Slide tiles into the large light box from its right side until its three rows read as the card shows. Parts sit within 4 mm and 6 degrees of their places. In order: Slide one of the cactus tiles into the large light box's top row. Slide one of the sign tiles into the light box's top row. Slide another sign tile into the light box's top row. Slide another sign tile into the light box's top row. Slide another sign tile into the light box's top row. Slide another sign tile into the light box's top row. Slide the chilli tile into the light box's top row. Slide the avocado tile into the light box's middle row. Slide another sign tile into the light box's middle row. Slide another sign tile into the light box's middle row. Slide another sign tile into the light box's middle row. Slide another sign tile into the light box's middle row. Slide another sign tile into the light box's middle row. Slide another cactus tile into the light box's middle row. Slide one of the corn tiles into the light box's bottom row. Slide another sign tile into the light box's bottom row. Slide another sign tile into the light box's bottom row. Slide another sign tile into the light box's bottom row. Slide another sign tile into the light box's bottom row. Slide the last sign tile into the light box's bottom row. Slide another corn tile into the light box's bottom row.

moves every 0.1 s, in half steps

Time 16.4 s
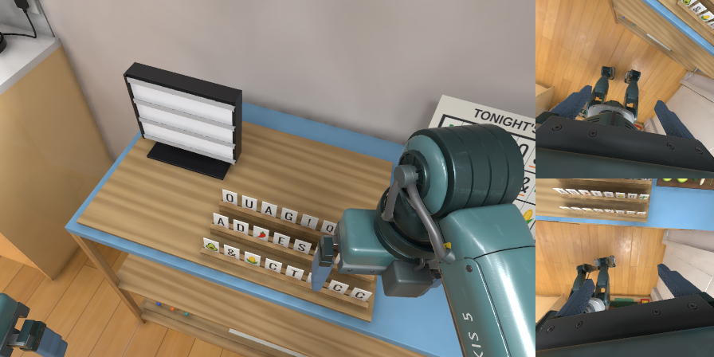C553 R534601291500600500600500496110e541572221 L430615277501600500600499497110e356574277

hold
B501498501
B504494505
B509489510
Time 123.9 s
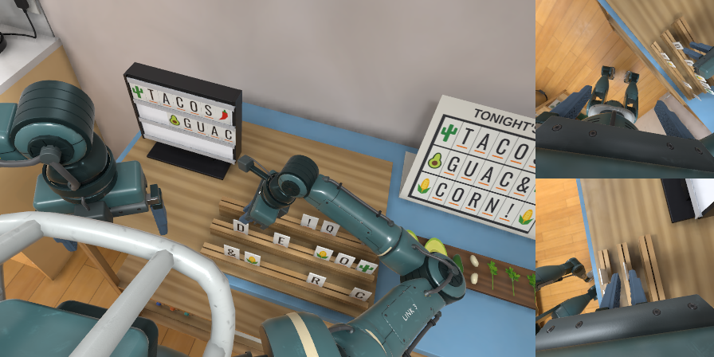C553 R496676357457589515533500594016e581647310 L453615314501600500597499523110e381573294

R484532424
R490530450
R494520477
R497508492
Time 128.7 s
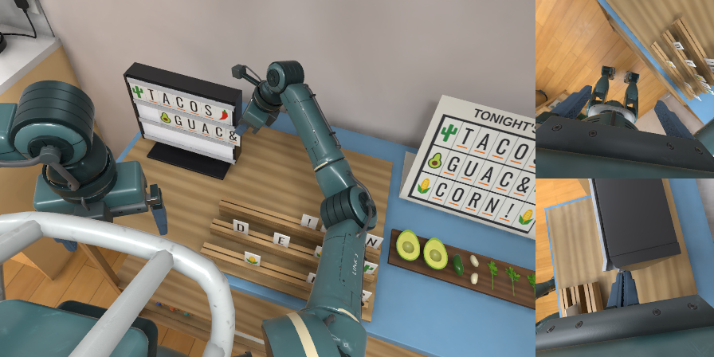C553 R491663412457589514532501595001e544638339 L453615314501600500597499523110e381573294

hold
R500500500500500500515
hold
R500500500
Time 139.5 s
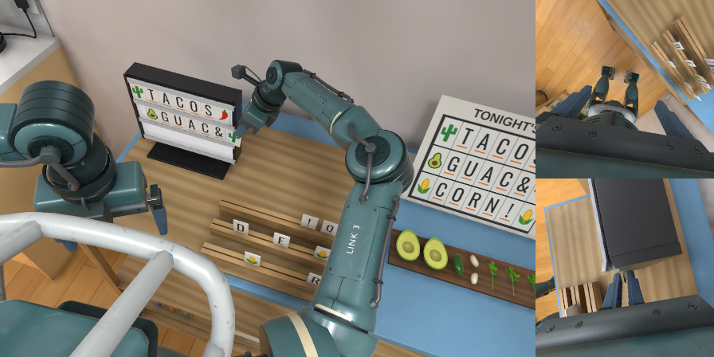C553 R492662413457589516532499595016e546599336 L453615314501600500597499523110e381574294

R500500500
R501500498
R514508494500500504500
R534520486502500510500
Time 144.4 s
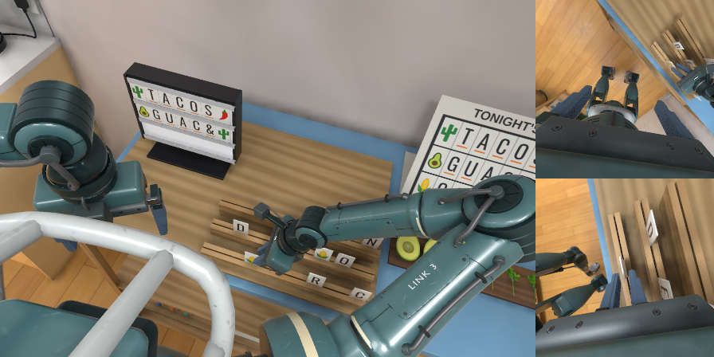C553 R506689341458590515532500595016e576587307 L453615314501600501597499523110e381573294

hold
R500500500
R500498500500500500484
hold
R500500500
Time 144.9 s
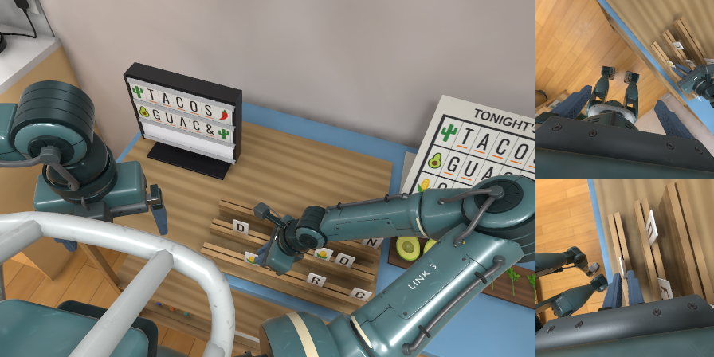C553 R506689341458590515532500595007e576587307 L453615314501600500597499523110e381573294

hold
R500496500
R500476500
R501450503
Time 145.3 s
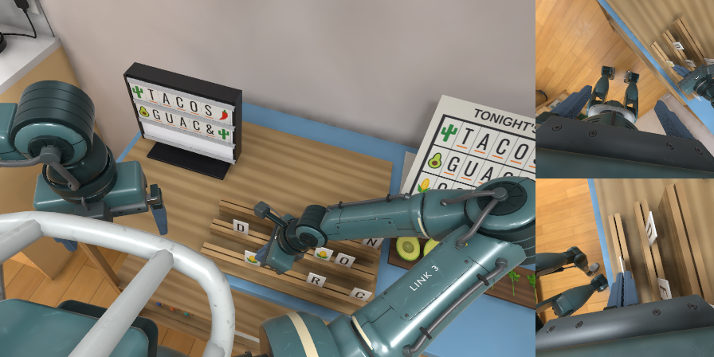C553 R506687342458590515533500595001e577587305 L453615314501600500597499523110e381573294

R504426518
R509412539
R513422566500498500500e516512483
R516442590e497508514
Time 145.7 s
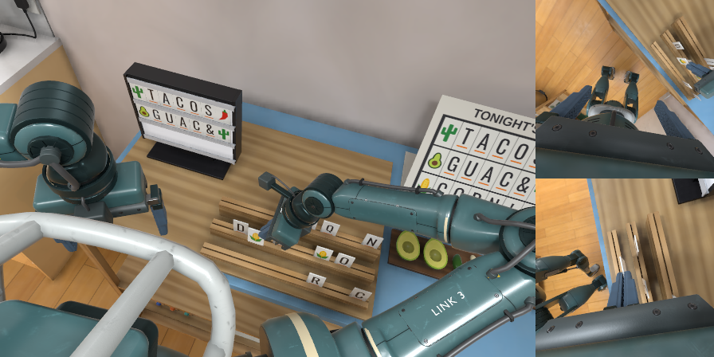C553 R508670350458590515532499595001e583589297 L453615313501600501597499523110e381573294

R515466605e484506539
R514482611e475506552
R513498613e465508563
R509508616501500503500e457512568
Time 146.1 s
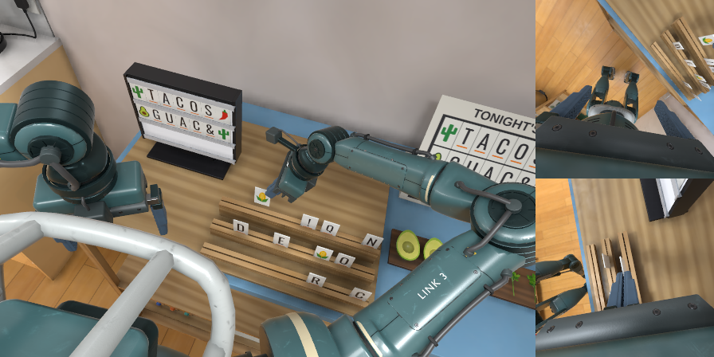C553 R511666373458590514532500595001e577590308 L453615314500600501597499523110e381573294

R505518616e449518570
R500526615502502501500
R488530609
R478534602
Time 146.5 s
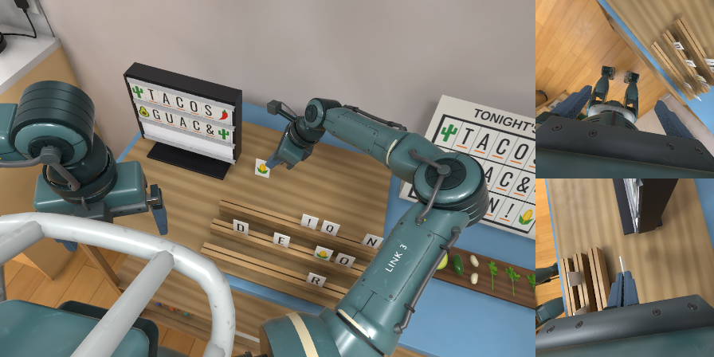C553 R511670397457589514532501595001e565596324 L453615314500600501597499523110e381574294

R466532577
R463524548
R476512524
hold
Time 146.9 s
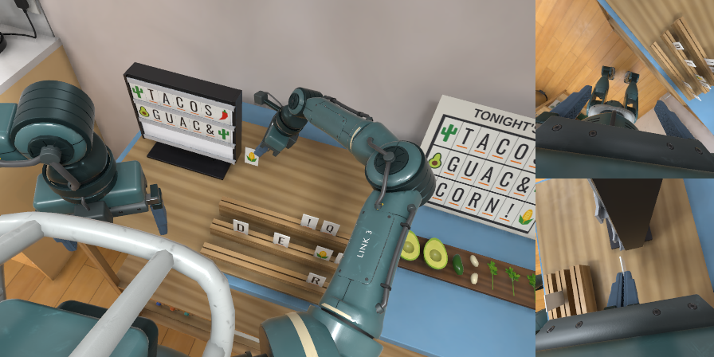C553 R505676408457589514532500595001e554602334 L453615314501600501597499523110e381574294

hold
hold
R489506503501500498500
R478514507502500496500e477496510
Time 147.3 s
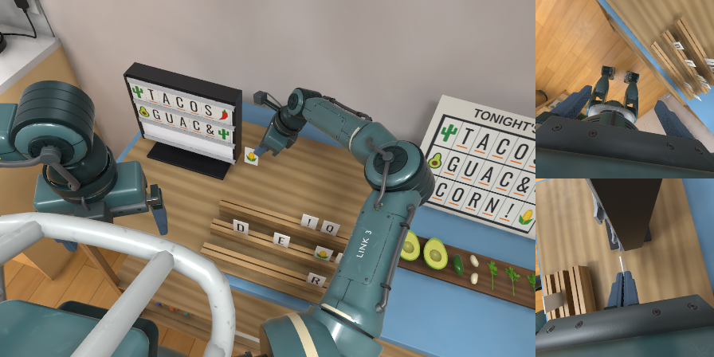C553 R504676409458589515533499595001e553602334 L453615314501600500597499523110e381574294

R476514508e474496511
R481508506e475494509
R481504506e476494508
R477500508e477494506
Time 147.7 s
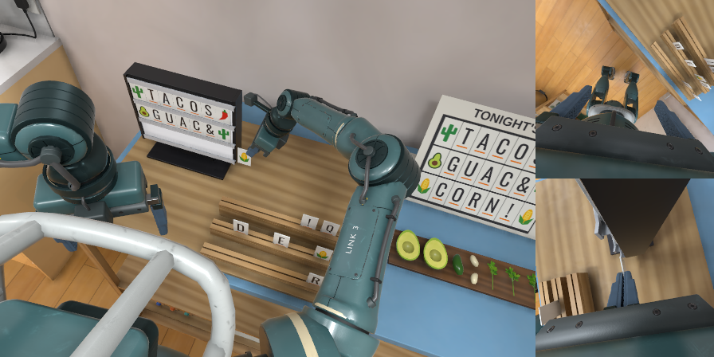C553 R499678410459590516533498595001e548601336 L453615314501600500597499523110e381574294

R484498505e481494506
R493500501
hold
hold
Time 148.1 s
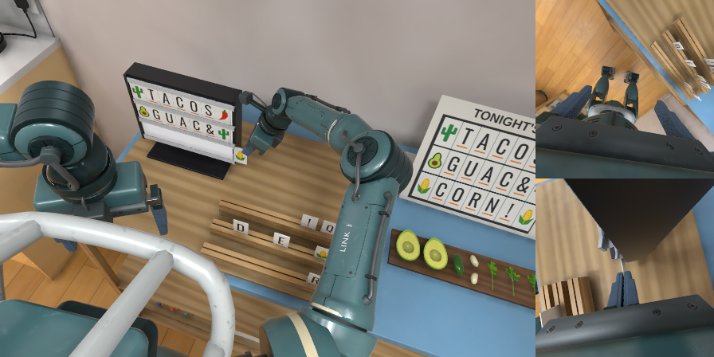C553 R497678411459590516533498595001e545600337 L453615314501600500597499523110e381573294

hold
R511500497
R523498492e530508491
R535490489501500503500e544508485
R540486489e545508483
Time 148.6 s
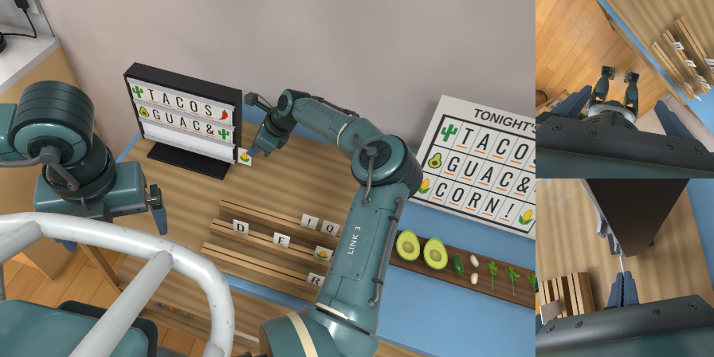C553 R501677409458589516533498595001e550601335 L453615314501600500597499523110e381574294

R524488492499500502500
hold
hold
hold
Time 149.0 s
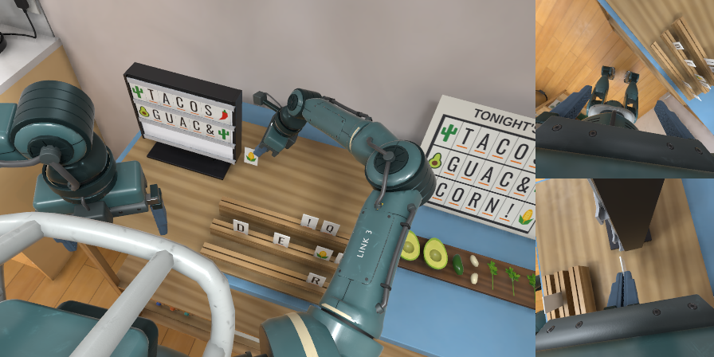C553 R504676408457589516533499595001e554601334 L453615314501600500597499523110e381574294

R502500501
R504500500 B500501500
R505500498 B501502500
R506498497 B502503501
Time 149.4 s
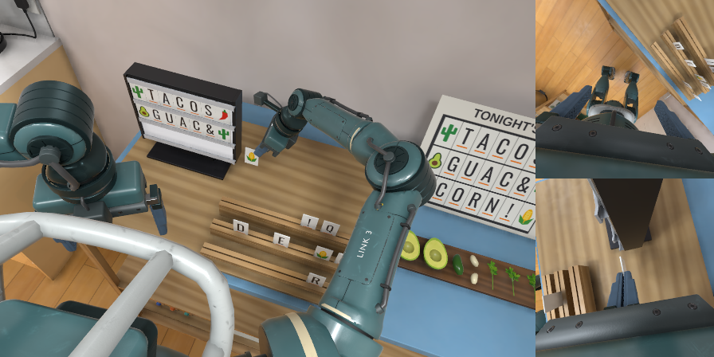C553 R505676408457589515533499595001e554602333 L452615314501600500597499523110e381574294

R511498497 B503504501
R515500497 B503505501
R519502494 B504506502
R520500492 B505507502
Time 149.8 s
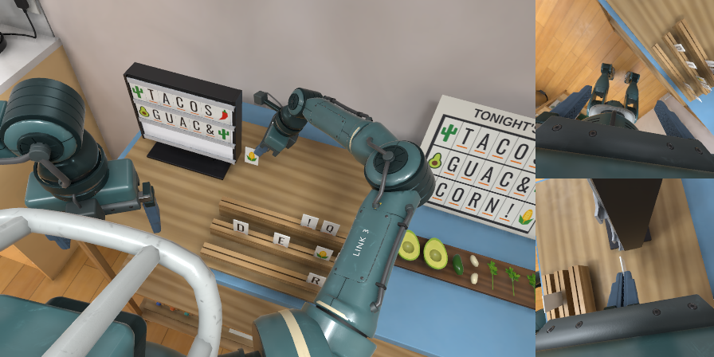C553 R505676408457589515532499595001e554601333 L450615314501600500597499523110e378574294

R522500493500502500500 B505508502
R527500492 B506509502
R528500490 B506510503
R531500489 B507511503
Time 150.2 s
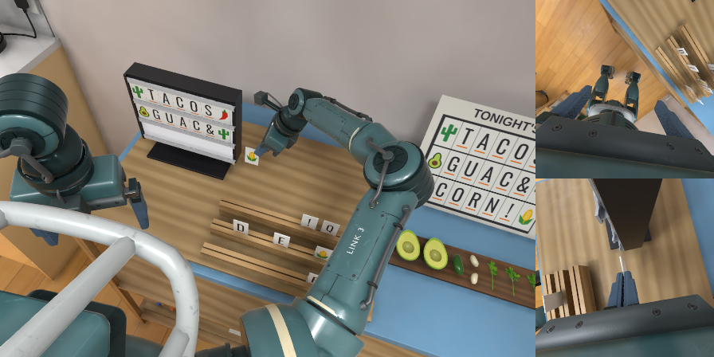C553 R505675408457589516533499595001e553601333 L445615316501600500597499524110e374574295

R531500489500502500500 B508511503
R533500488 B508512503
R535500489 B508513503
R539500487 B509513503
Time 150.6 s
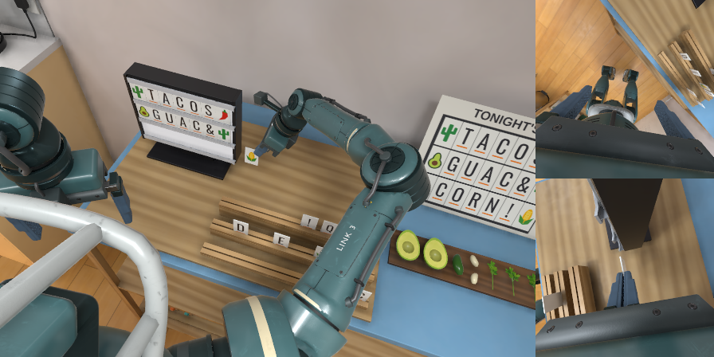C553 R505676408457589516533499595001e551602332 L439615318501600500597499525110e367574296

R537500486500502500500 B509513504
R539502487 B509514504
R541500487 B509514504
R539498487 B509514503
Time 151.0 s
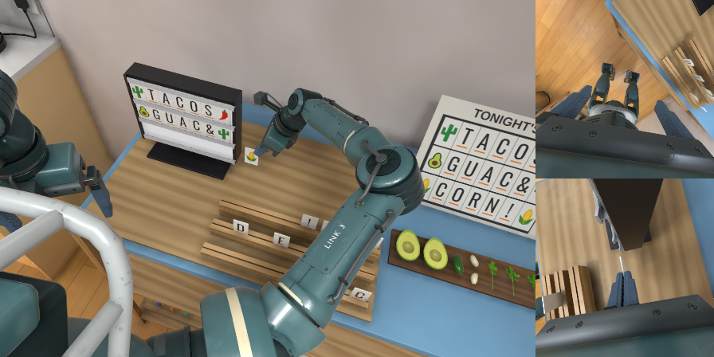C553 R505675408457589516532499595001e550602331 L431615320501600500597499526110e360574298

R541500487500502500500 B510514503
R541500487 B510514504
R538500488500502500500 B509514504
R539500487 B509514504
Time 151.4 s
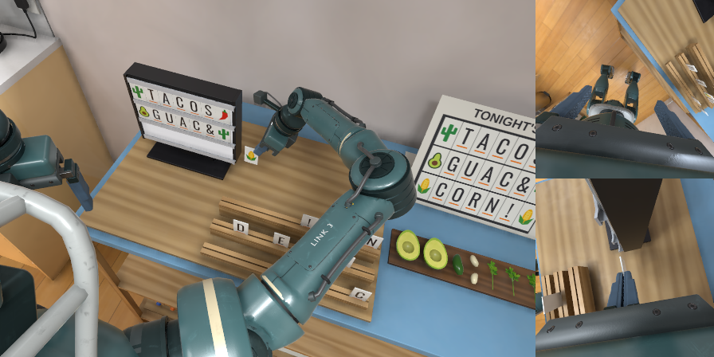C553 R505676408457589516533499595001e547604330 L423615322501600500596499527110e353574299

R539500487 B509514503
R536500487 B508513503
R535500489500502500500 B508512503
R533498488 B508512503
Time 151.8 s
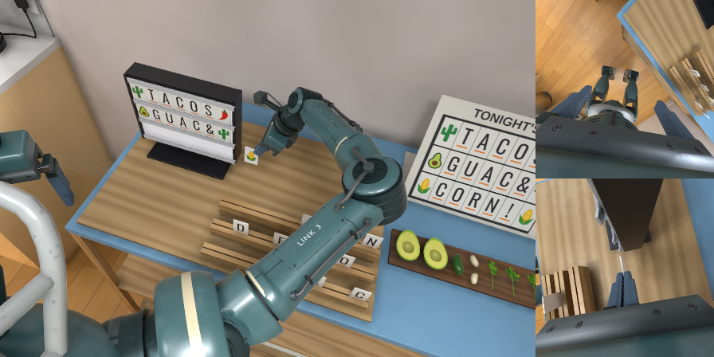C553 R505675408457589516533499595001e544606329 L416615324501600500596499528110e346574300

R532502490 B508511503
R527502492 B507510503
R527500492500502500500 B506509503
R525500491 B505509502
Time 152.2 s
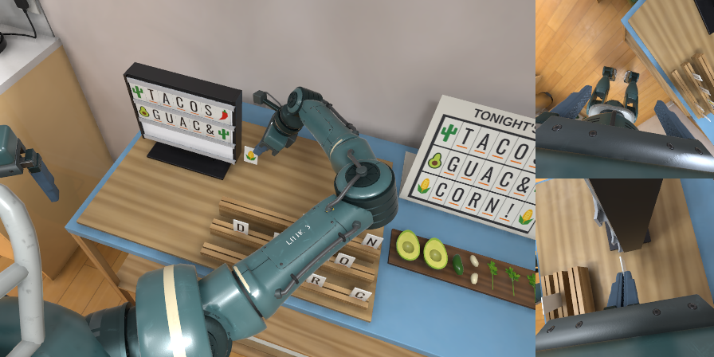C553 R505676408457589516533499595001e542607328 L410615326501600500596499529110e340574301

R522500493 B505508502
R519500494 B505507502
R516500495 B504506502
R514500496 B503505501
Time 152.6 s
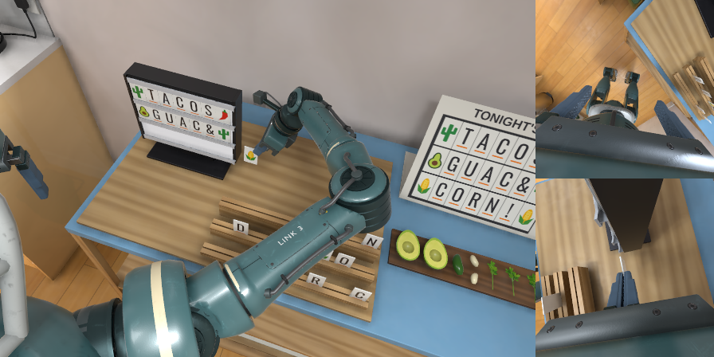C553 R505676408457589516532499595001e540609328 L406615327501600500596499529110e336574302

R508498497 B502503501
R505500498500502500500 B501502500
R504502500
hold
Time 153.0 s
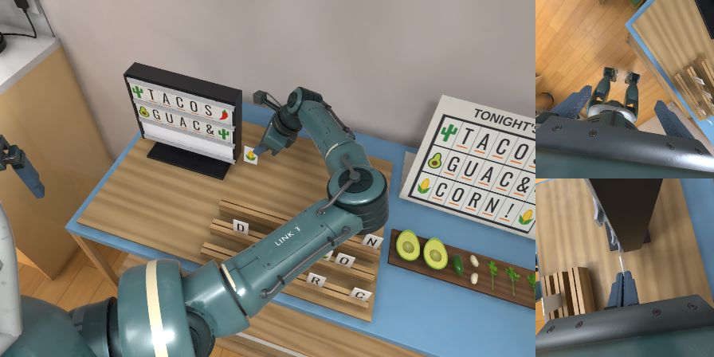C553 R505676408457589516533499594001e539609327 L405615327501600500596499529110e335574302

hold
R500500500
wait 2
R490508502499500497500
R480514503
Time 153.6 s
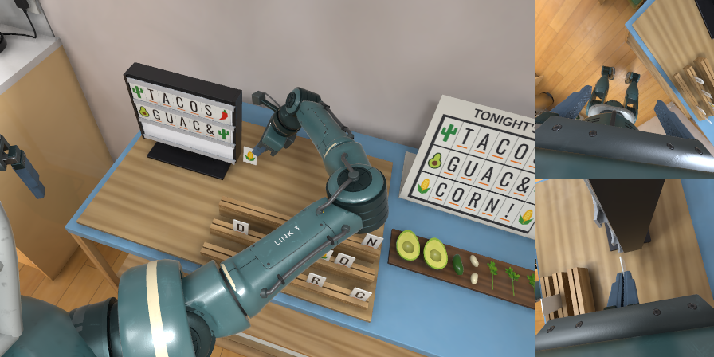C553 R503677409458590516533499594001e539609328 L405615327500600501596499529110e335574302

R477512506
R478506507
R478504507
R477502506
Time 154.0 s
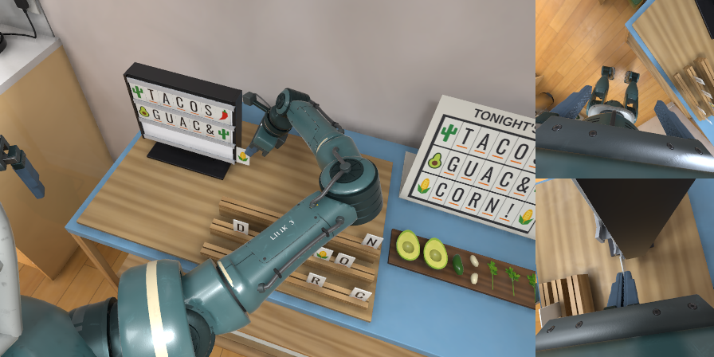C553 R499678410459590516533499594001e536608330 L405615327500600501596499529110e335574302

R476500508
R476498508
R476500508
R480502508
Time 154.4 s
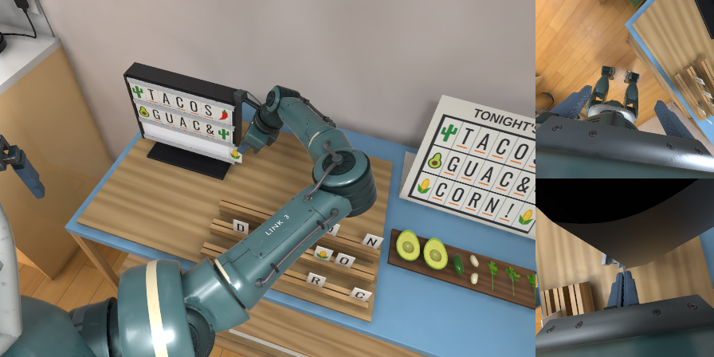C553 R493678412458590516533499594001e534606333 L405615327500600501596499529110e335574302

R489502503
hold
hold
R500502500500500500515
hold
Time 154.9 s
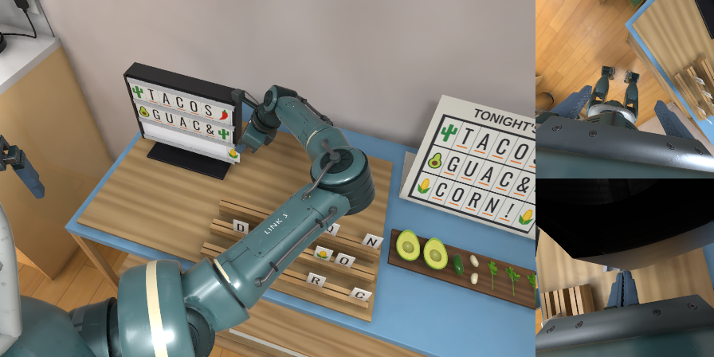C553 R493678412458590516533499594002e533606334 L405615327501600501596499529110e335574302

hold
hold
R503500499
R520510492
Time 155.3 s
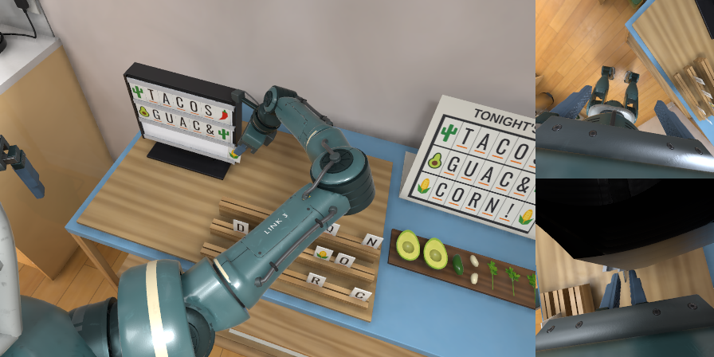C553 R493678412458590516533499594016e533606334 L405615327501600501596499529110e335574302

R534520486499500502500
R526524480
R507522479
R488516489
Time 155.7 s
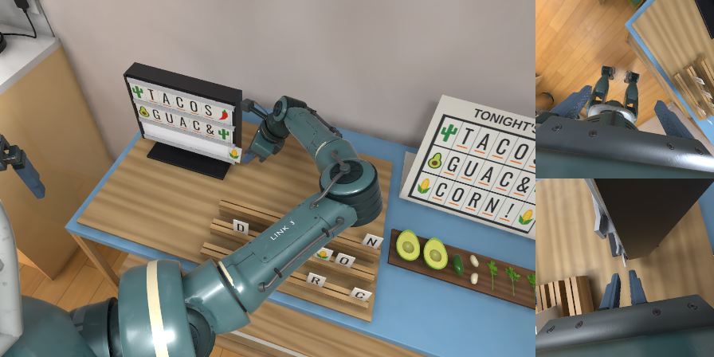C553 R497683408458589515533499594016e537609330 L405615327500600501596499529110e335574302

R476510503
R473504508
R476502508
R486500504
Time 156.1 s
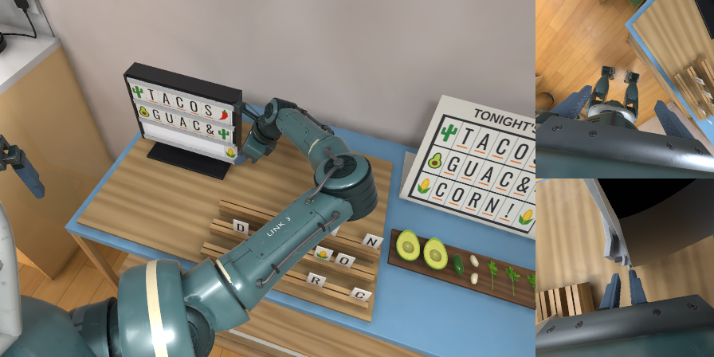C553 R492684409458589515533499594016e535608333 L405615327501600500596499530110e335574302

hold
hold
R500500500
hold
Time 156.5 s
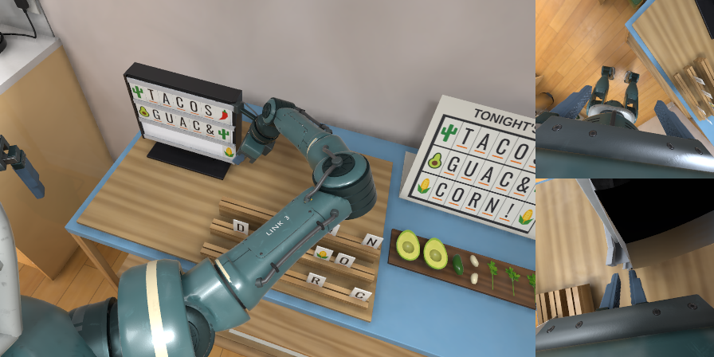C553 R492684409458589515533499594016e534608333 L405615327501600501596499529110e335574302

R512494495
R533484485
R554474470
R574468451
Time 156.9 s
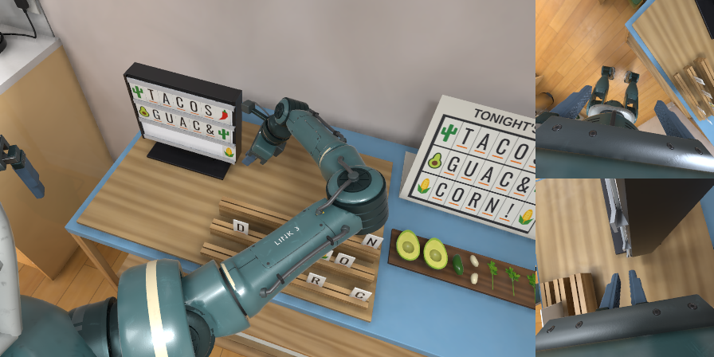C553 R500680404458589516533499594016e539610327 L405615327501600500596499529110e335574302

R581470436501498498500
R580476429
R576484425500498500500e531640410
R575490422500500500500e510636421
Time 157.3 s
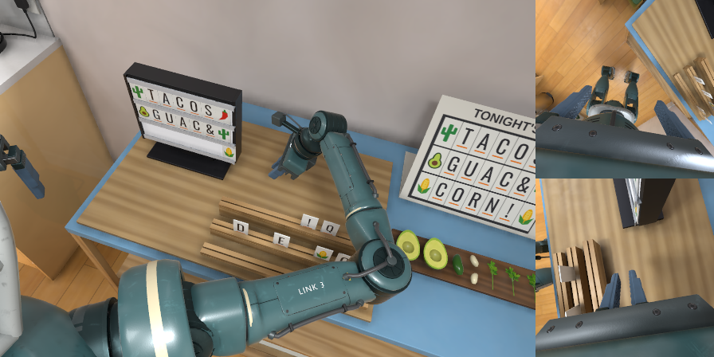C553 R517675389457589516532499595016e549631308 L405615327501600500596499529110e335574302

R577492418e497606428
R574494415499500497500e492578433
R574498410e492558435
R572502411e497530428
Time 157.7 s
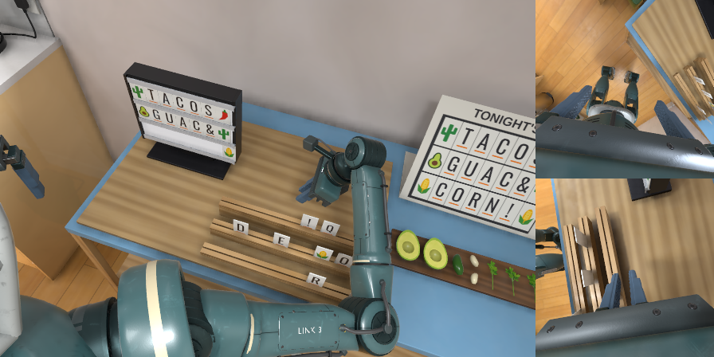C553 R532674370458589516533498594016e548651293 L405615327501600500596499530110e335574302

R569502412e502506424
R568502409e498506427
R568504409e491514436
R568506409e488516442
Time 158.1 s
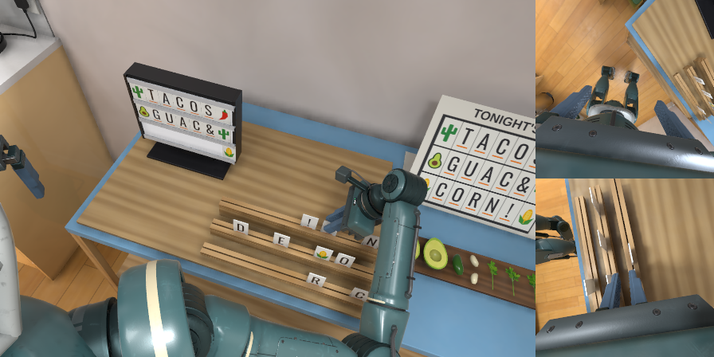C553 R547675351458589516533499594016e547654278 L405615327501600500596499529110e335574302

R566510408e490502438
R564512409e492490435
R564514409e491488441
R563518411e487496448
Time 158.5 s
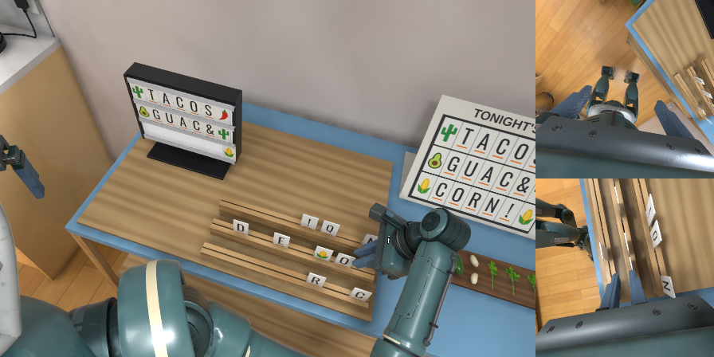C553 R560678331458589516533499594016e544653265 L405615327501600500596499529110e335574302

R553522421
R537526443
R523522465
R510510485
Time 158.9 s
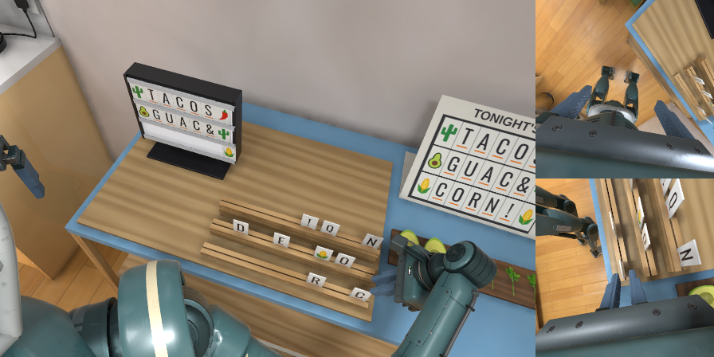C553 R567682320458589516533499595016e542654258 L405615327501600500596499529110e335574302

hold
hold
hold
R497520496499500502500
R494536495
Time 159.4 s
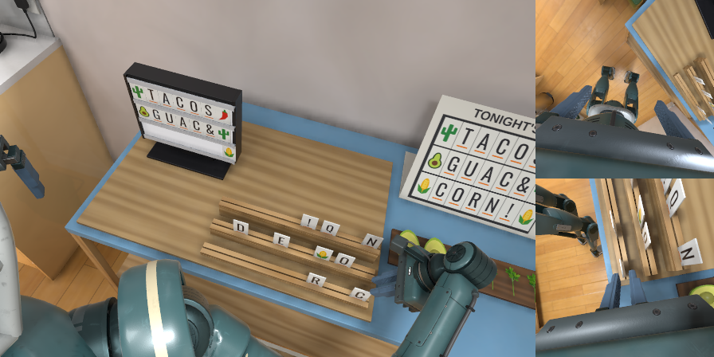C553 R567684319458589515532499595016e542654258 L405615327501600501596499529110e335574302

R496538495499502502500
R498528499
R500516500
R500506500
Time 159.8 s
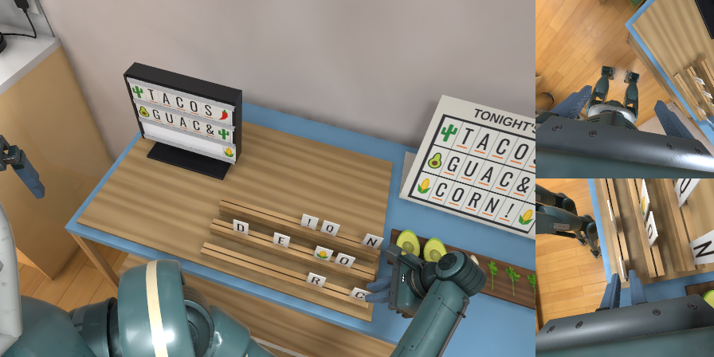C553 R567690319457589515533500594016e540657257 L405615327501600501596499529110e335574302

hold
hold
R500500500500500500484
hold
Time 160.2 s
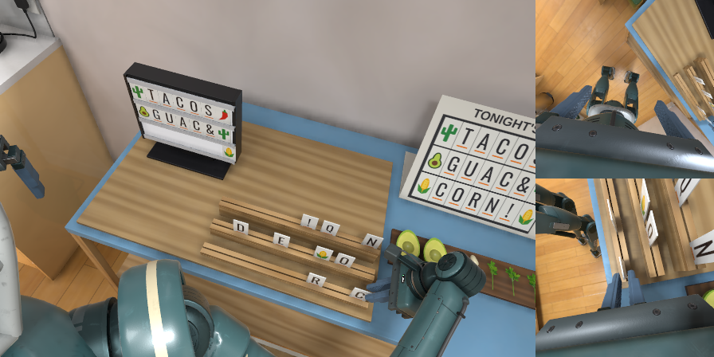C553 R567690319457589515533500594009e540657257 L405615327501600501596499529110e335574302

hold
hold
hold
hold
R500496500
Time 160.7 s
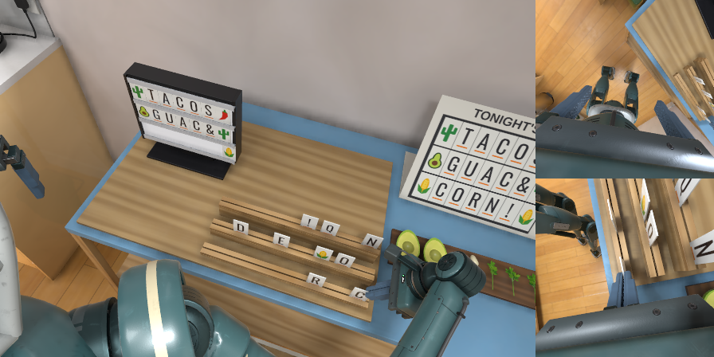C553 R567690319457589515533500594001e540657257 L405615327501600501596499529110e335574302

R500476500
R498454504
R491432518
R481420535e523466521
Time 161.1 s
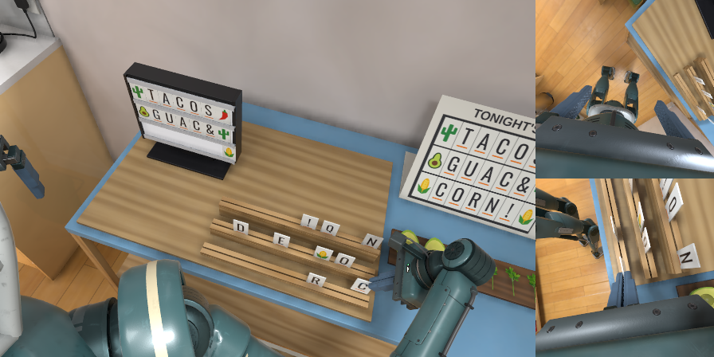C553 R565679321457589515533500594001e542654258 L405615327500600501596499529110e335574302

R470426557e526464532
R462440573e526470545
R456454583e523478555
R453464588e521480559
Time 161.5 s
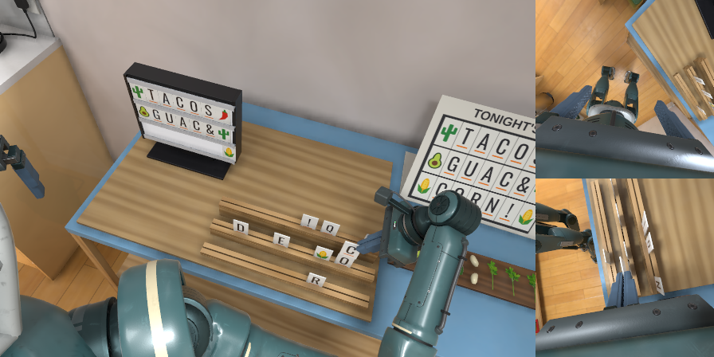C553 R557666338457589515533500594001e547647267 L405615327500600501596499529110e335573302

R451472589e517482561
R450478591e517474563
R448484590
R445490591
